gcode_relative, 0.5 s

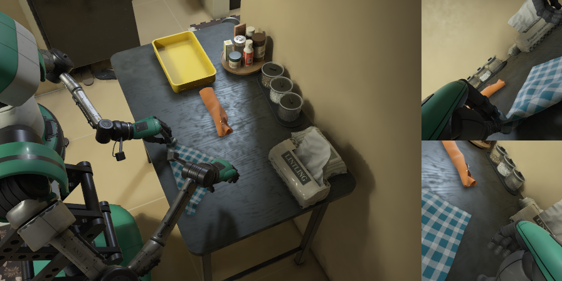R 515 -170 78, 1 0 -100, 85 53 1, 40, tips 15 19 124, 21 75 125, 4 74 126, -12 75 121, -28 77 109. L 425 80 41, 51 2 -86, -86 8 -51, 0, tips 14 -40 125, 22 -53 126, 4 -52 126, -13 -47 121, -28 -49 109. Base. Camera 278 -775 1127, 21 58 -79, 93 -37 -2

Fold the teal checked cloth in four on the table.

T1 G91 G1 X43.7 Y80.4 Z-20.7 A0.1 B0.2 C4.6 S40.3
